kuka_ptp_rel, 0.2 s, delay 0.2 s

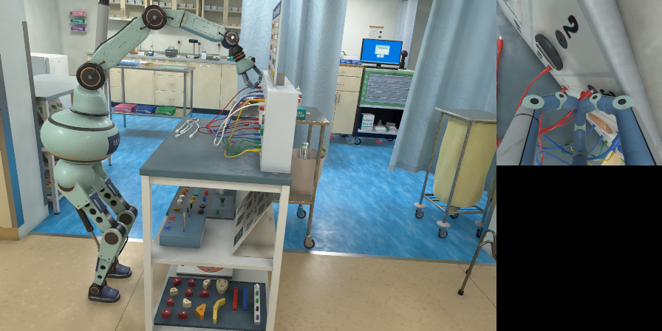R joints -13 33 68 -16 40 85, 709 130 1099, 55 -2 -83, 38 -88 28, 1, tips 0 -9 133, 5 3 129, -9 7 134. Torso joints 274. Base. Camera 658 -1708 1336, 2 94 -33, 100 0 7

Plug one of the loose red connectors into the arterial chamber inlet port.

PTP_REL {A1 0.05, A2 -0.57, A3 2.63, A4 -3.30, A5 -5.10, A6 2.76}
GRIP(0.0)
